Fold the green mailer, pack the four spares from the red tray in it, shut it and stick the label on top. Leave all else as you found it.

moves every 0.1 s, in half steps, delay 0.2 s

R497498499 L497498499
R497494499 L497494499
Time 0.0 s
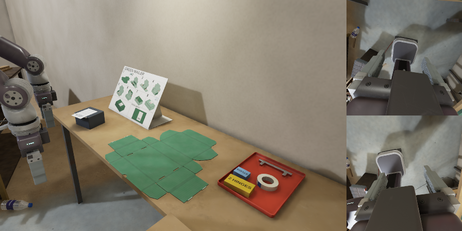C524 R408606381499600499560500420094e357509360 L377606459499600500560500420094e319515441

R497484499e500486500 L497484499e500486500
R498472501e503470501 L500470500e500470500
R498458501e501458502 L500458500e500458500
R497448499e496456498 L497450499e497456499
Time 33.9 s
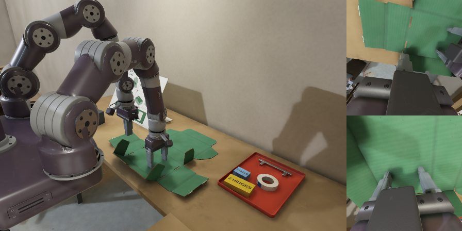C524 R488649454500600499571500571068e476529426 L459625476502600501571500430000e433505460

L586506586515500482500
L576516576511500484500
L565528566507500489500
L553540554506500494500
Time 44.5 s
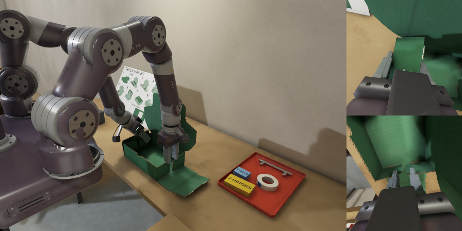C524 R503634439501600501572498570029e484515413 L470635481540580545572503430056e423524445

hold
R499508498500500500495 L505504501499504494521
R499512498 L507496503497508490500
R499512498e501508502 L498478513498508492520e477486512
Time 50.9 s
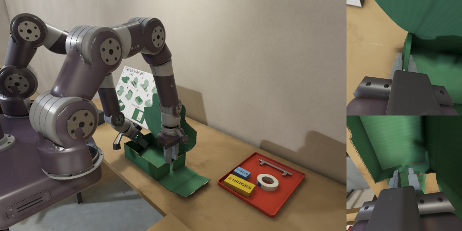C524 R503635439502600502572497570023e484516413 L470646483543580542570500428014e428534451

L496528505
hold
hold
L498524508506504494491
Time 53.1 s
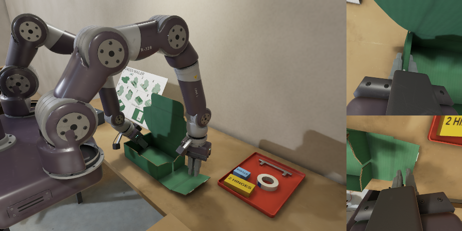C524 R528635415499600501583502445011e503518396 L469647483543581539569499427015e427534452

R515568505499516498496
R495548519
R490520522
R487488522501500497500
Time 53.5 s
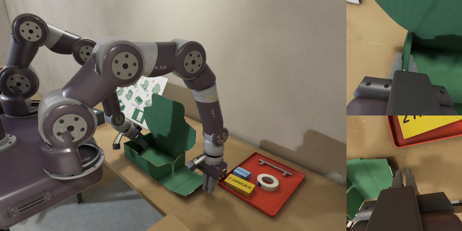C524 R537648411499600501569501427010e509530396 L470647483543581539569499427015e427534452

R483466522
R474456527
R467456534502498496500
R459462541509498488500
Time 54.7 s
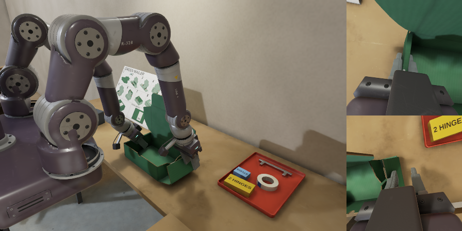C524 R521628428528592526568500427049e484511395 L469647484543581539569499427015e428534452

R463504539518498483521
R457514542517500481500
R467518531510500485500
R483512515503500493500
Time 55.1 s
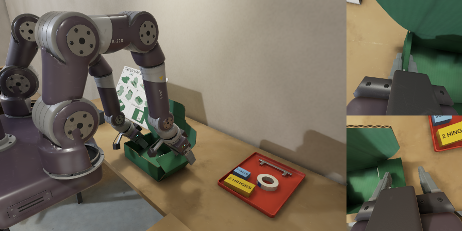C524 R514627436540583539569501428075e477515400 L470647483543581540569499428015e428534452

hold
hold
hold
R498510508521498520500
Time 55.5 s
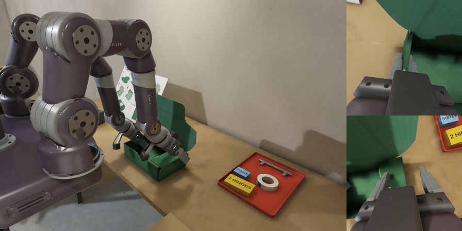C524 R511629439544580541568500427075e476517402 L470647484543581540569499428015e428534452

R492516514539496537505
R478508522531498533500
R468498533513498513460
R474508530491498489500
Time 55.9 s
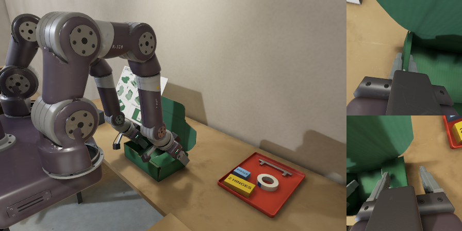C524 R510631440531578555567522430080e481520398 L469647484543581540569499428015e428534452

R487528517476500475475
R498540513470500474500
R505546513476500479500
R509542507487500489500
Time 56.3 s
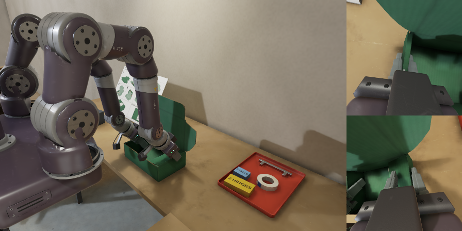C524 R506634445538579549569511429038e474523405 L469647484543581540569499428015e428534452

R507538500495500496491
R509526492
R513514487500500500473
R513508487
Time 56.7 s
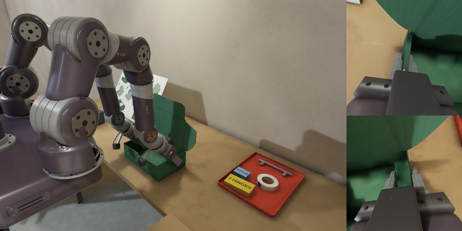C524 R507641446544580542570500428032e475529409 L469647484543581540569499428015e427534452

R509508492
hold
R509508495
R509510495497502499496
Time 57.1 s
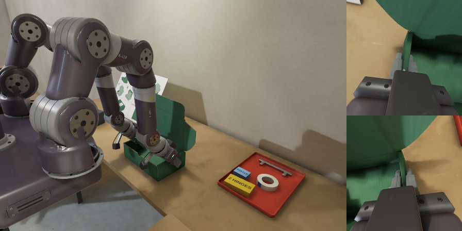C524 R509642444543579543570501429014e477529407 L469647484543581540569499428015e427534452

R509512495497502499505
R509518495
R509524495
R508530493
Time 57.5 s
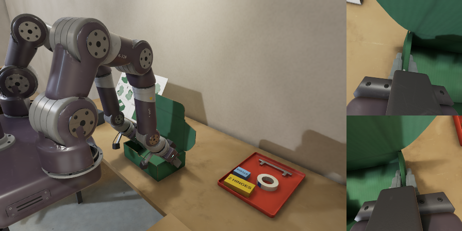C524 R509642444543580542569500428013e477529408 L469647484543581540569499428015e428534452

R508534493
R506534494
R506530494498500501500
R506532494
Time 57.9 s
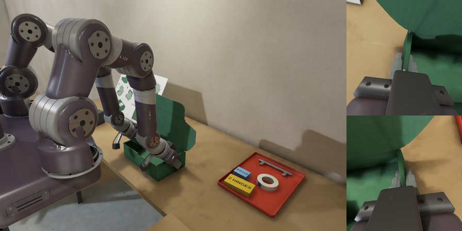C524 R509645444543580542570500428013e477532408 L469647484543581539569499428015e428534452

R506532494500500500510
hold
hold
R507524496504500495500
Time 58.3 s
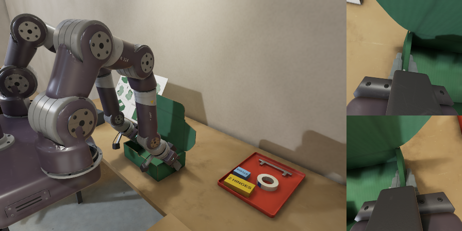C524 R509646444542581541569500428023e478532409 L469647484543581539569498427015e428534452

hold
R508522498506500494491
hold
R508522498
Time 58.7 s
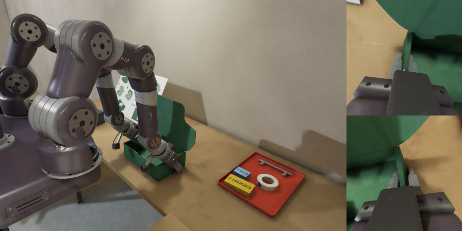C524 R509646444542582540569500428016e478532409 L469647484543581539569499427015e428534452

hold
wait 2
R508512498
R508500498
R508488498505500492500
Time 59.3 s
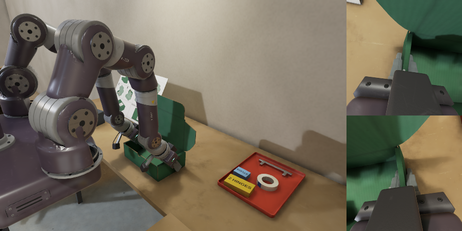C524 R509646444541582540569500428015e478532409 L469647484543581539569499427015e428534452

R508482498505500492494
R506482499
R506486499
hold
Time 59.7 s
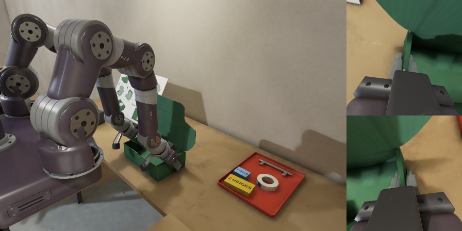C524 R509644443543581541569499428013e477530408 L469647484543581539569499427015e427534452

R506496499
R506500499
R504502500
R504506500
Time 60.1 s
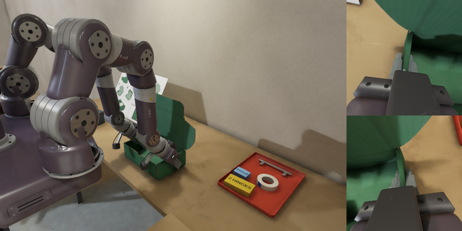C524 R509643443544580540569499428013e477530408 L469647484543581539569498427015e427534452

R504512500
R504514500
R503516498
R503522498
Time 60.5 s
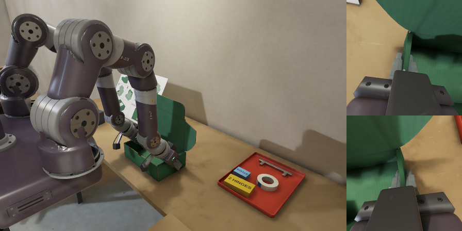C524 R509645443543580542570500428013e477531408 L470647484543581540569499427015e428534452

R503528498
R503532498
R502532499500500500510
R503530498
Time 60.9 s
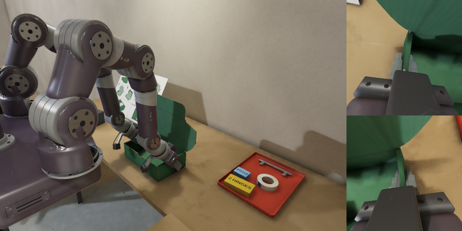C524 R509646443543580542569500428014e478532409 L470647484543581540569499427015e428534452

hold
hold
hold
R505524501505500492491
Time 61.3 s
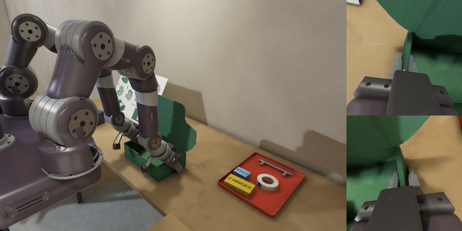C524 R509647443541582540569500428024e478532409 L470647484543581540569499427015e428534452

hold
hold
hold
hold
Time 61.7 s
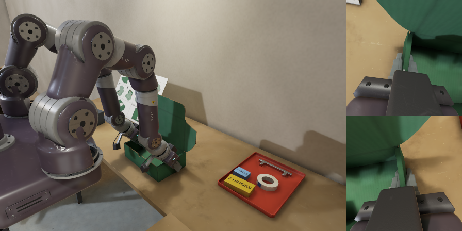C524 R509647443541582539569500428015e478532409 L470647484543581540569499428015e428534452

hold
R505504501508500493505 L497504502502500496505
R505486501508500493510 L497492502502500496510
R505466504 L497472502
R502448503504500495505 L498452501502502496505
R495434496502496503500 L495434496493506497500
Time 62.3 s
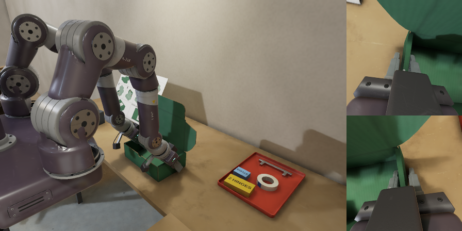C524 R510645443542581540569500428025e477530408 L469646484543581540569499428025e427531451

R494428490499494514506 L490426494485508502506
R495436475490494522500 L475434497479504512500
R496448463480496528506 L461448498477500523506
R495464452474500527500 L450464497475498529500
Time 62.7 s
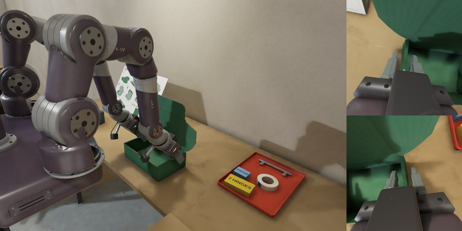C524 R509631442536584541571504430036e476515400 L468632483544584533566494425036e419518451

R498474445469504523508 L445476498477498532508
R496482442467502522500e505476481 L441484498478498534500
R496486442466502525506 L439488499477498535506
R494490443467502527500 L441490498476498533500
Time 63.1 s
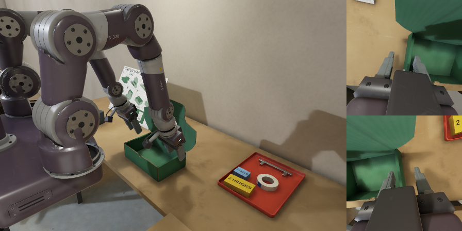C524 R508624432520595524570503429050e477507395 L458625482526595518568496427050e415509452

R493494446469502526500 L446494495475500531500
R496496465480500517500 L465496495483500519500
R496498486
hold
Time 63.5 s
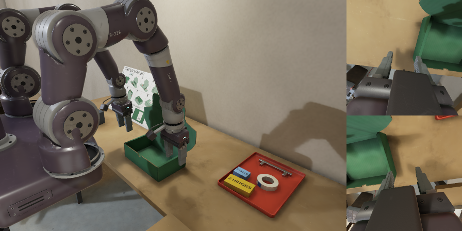C524 R507622421503600503569500428056e481505394 L447624482504600502569498428056e415508456

hold
hold
hold
R500500500 L497502499
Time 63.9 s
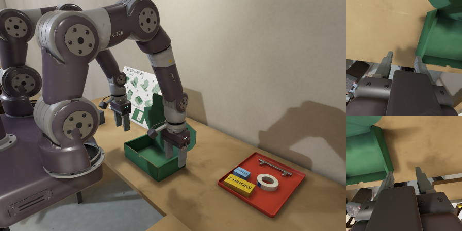C524 R506622421502600501570500428056e481505394 L446623482503600501569498428056e415508456

R500500500
hold
L497498499
hold
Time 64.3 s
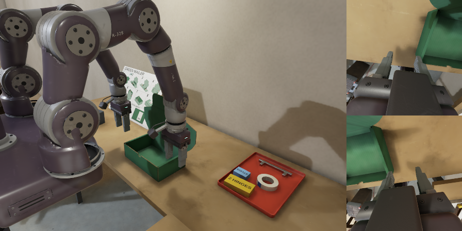C524 R507622421501600501570500428056e481506395 L446624482503600501569498428056e415508456

hold
R512504470500470500500 L490502492
R527506440497440499500 L483504482499498503500
R534508424497428499500 L481504476
R535508421497426499500 L482504478
R536508423497428499500 L481504479498498501500
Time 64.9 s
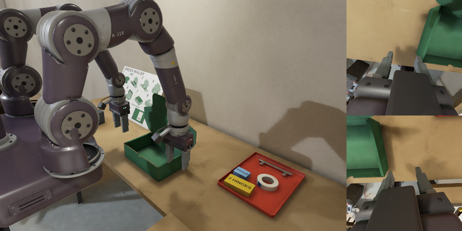C524 R510623413501600501586500450056e485506390 L444624480502600500570499428056e415507455

R532506429497432499500 L482504481
R519504454497456499500 L488502488
hold
L497500499
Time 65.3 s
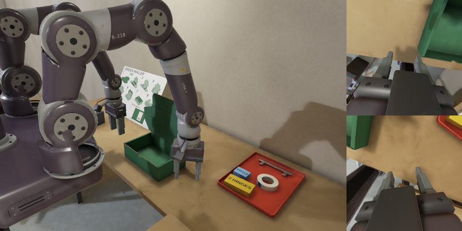C524 R517625399500600501600500497056e490506383 L440625476501600500571499429056e414507454

hold
hold
hold
R498498497 L496498498
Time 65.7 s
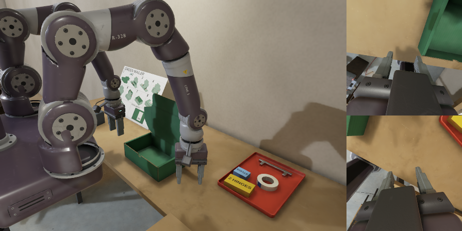C524 R518625398500600500600500499056e490506383 L440626476501600500571499429056e414507454

L496496498
R496498498
R497498499
hold
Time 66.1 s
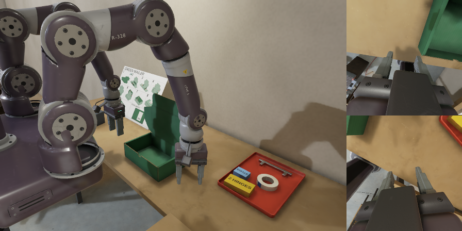C524 R518625397500600500600500499056e489506382 L440625475501600500571499429056e413507454

hold
B503497504
B513489513
B525479524
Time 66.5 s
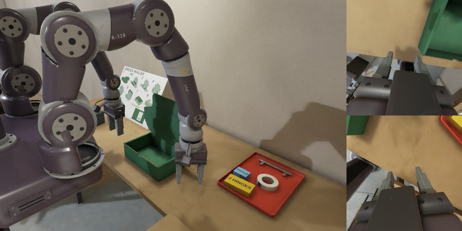C524 R518625398500600500600500500056e490506383 L440625476501600500571499429056e414507454

B534472532
L512502500499500503500 B537469534
B532474529
B521483520
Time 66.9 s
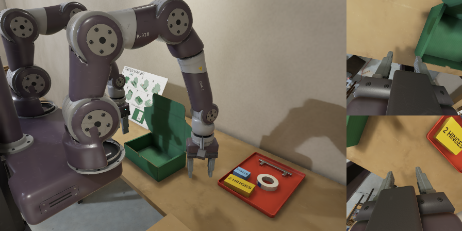C524 R533625409500600500600500508056e506506392 L449625480501600500576499435056e424507456

hold
hold
hold
hold
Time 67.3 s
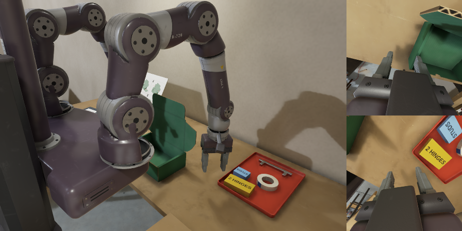C524 R538625414500600500599500512056e512506396 L452625482501600499579499438056e428506458

hold
hold
hold
L495498499
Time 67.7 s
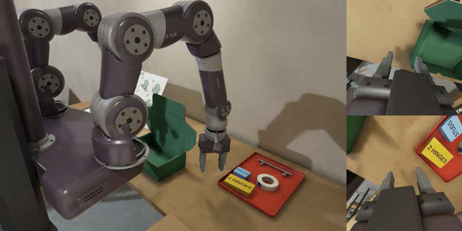C524 R539625414500600500599500511056e512506396 L452625482501600499579499438056e428507458

hold
hold
R541510503500472500503 L454496537501500502500
R582520509500442500504 L416494566
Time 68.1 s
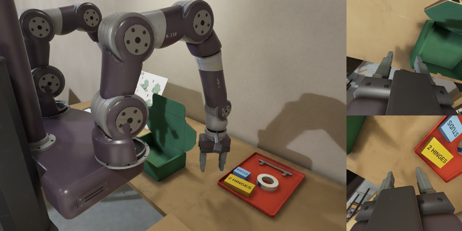C524 R538625414500600500599500511056e512506396 L452625482501600500579499438056e428507458

R599524511499430498500 L430494551
R601522510499428498500
R602522507499428498500 L494498501
R595522506501434497500
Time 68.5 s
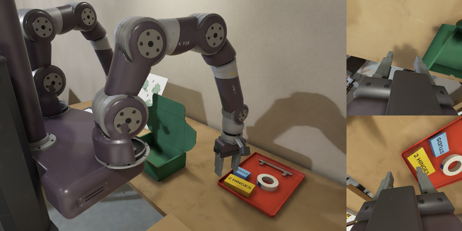C524 R557630416499600500584501554060e524515397 L440624491501600499579499438056e422506463

R560514504501458497503
R522504501
hold
hold
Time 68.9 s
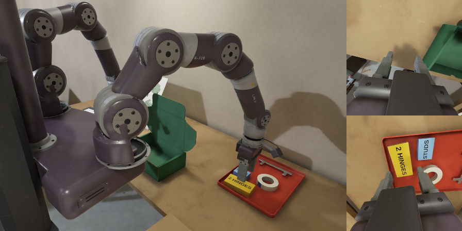C524 R570633417499600500563501577063e531523397 L440624491500600500579500438056e422506462

hold
hold
R500498500
R500498500500498500500 L500498500
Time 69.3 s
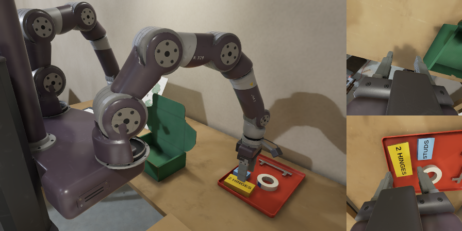C524 R570633417500600500563500577063e531522397 L440624491500600500579500438056e422506462

R500498500 L500498500
R499498498500500500500
hold
hold
R499526494
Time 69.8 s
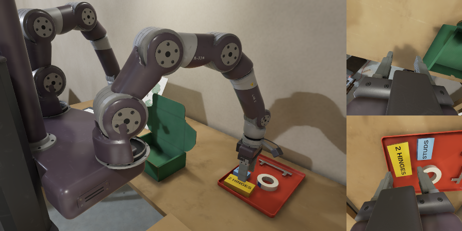C524 R570633417500600500563500578063e531523397 L440624491500600500579500438056e422506463

R498550489
R498556489500502500500
R499544494
R499536498
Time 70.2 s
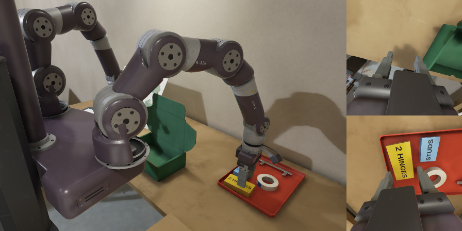C524 R571641416499600500563500577063e533529398 L440624491500600500579500438056e422506463

R498532501
R498520501
R498508501
hold
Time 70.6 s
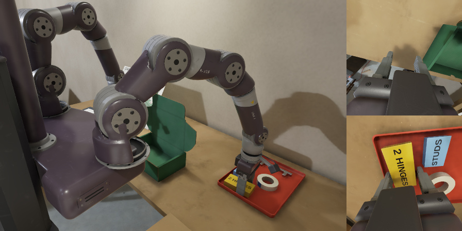C524 R571648416499600500564501577063e535534399 L440624491500600500579500438056e422506463

hold
R499498498500500500489
hold
hold
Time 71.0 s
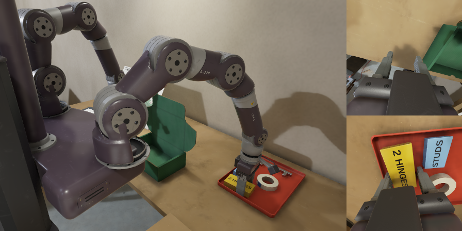C524 R571648416500600500564500577054e535535399 L440624491500600500579500438056e422506463

hold
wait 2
R497462499
R490430499501504497500
R454426502501518497500
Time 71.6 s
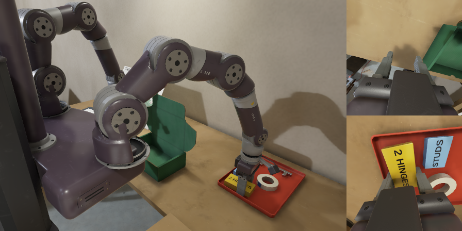C524 R571646416499600500564501577054e534533398 L441624491500600500579500438056e422506463

R413444503500532500500
R388458504501542502500
R378468506501548502500
R375474505499550503500
